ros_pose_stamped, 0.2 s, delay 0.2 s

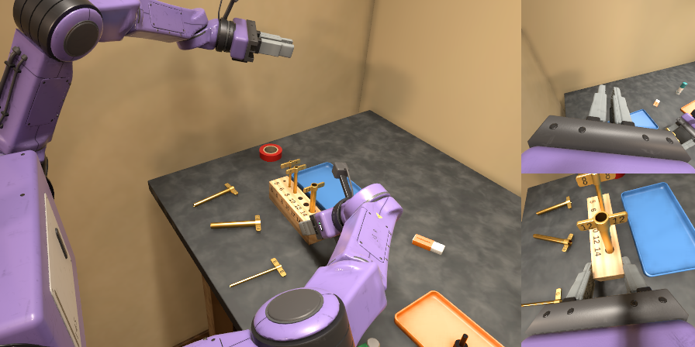R 595 86 43, -4 71 -70, 100 5 0, 50. L 644 344 327, 93 -29 -24, -33 -93 -15, 13. Camera 220 -481 658, 32 74 -59, 91 -40 -1
right_pose: {position: {x: 0.5953, y: 0.0858, z: 0.0432}, orientation: {x: -0.635, y: -0.670, z: -0.265, w: 0.280}}
right_gripper: {position: 0.0498}
left_pose: {position: {x: 0.6441, y: 0.3442, z: 0.3270}, orientation: {x: 0.766, y: -0.180, z: 0.616, w: 0.044}}
left_gripper: {position: 0.0128}

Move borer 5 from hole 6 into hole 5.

right_pose: {position: {x: 0.5955, y: 0.0859, z: 0.0430}, orientation: {x: -0.635, y: -0.669, z: -0.265, w: 0.280}}
right_gripper: {position: 0.0416}
left_pose: {position: {x: 0.6740, y: 0.3510, z: 0.2924}, orientation: {x: 0.791, y: -0.104, z: 0.602, w: 0.010}}
